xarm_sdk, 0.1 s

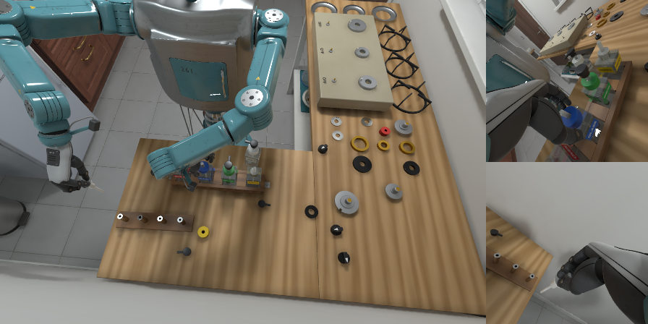R 583 -241 260, 0 1 -100, 100 -7 0, 0, tips 15 39 124, 24 51 126, 6 56 125. L 443 56 134, 0 -1 -100, 90 -44 0, 52, tips 15 -13 124, 23 -80 125, 6 -81 125. Base. Camera 765 232 893, -42 -5 -90, -12 99 1
right.set_servo_cartesian([583.0, -241.0, 260.3, 180.0, -0.3, 85.9])
right.set_gripper_position(0)
right.move_thumb(14.8, 38.7, 124.2)
right.move_index(23.7, 51.4, 125.8)
right.move_middle(6.2, 55.8, 125.4)
left.set_servo_cartesian([443.5, 56.0, 133.8, 179.9, 0.3, 63.9])
left.set_gripper_position(465)
left.move_thumb(14.5, -13.0, 124.4)
left.move_index(23.3, -80.3, 125.1)
left.move_middle(6.4, -80.6, 125.0)
base.move(0.0, 0.0, 0.0)

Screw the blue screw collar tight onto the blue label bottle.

right.move_thumb(14.5, 43.7, 122.8)
right.move_index(23.2, 49.7, 125.2)
right.move_middle(6.0, 50.7, 123.1)
left.set_servo_cartesian([443.5, 56.0, 133.8, 179.9, 0.3, 70.4])
left.set_gripper_position(482)
left.move_thumb(14.6, -11.7, 124.3)
left.move_index(23.5, -81.2, 125.1)
left.move_middle(6.3, -80.3, 125.0)
base.move(-0.2, 0.1, 0.0)
